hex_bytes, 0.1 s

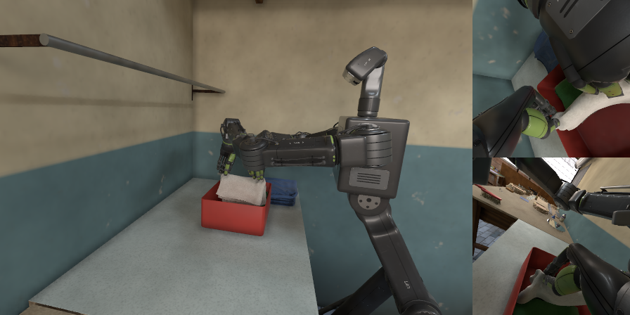R 118 293 989, 1 95 -32, -39 -29 -87, 0, tips 17 37 124, 22 51 126, 8 50 127, -12 47 122, -28 49 109. L -35 295 1035, -25 93 -28, -15 -32 -93, 0, tips 17 -36 124, 21 -53 126, 3 -46 125, -12 -47 121, -27 -49 109. Base. Camera 487, 1 21 98, 100 -4 0

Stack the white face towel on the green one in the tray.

7F97D780181C7FB803FF98008008008008008008008008008008008008008008008067DE80F81D8077FCFFF800800800800800800800800800800800800800800800800800800
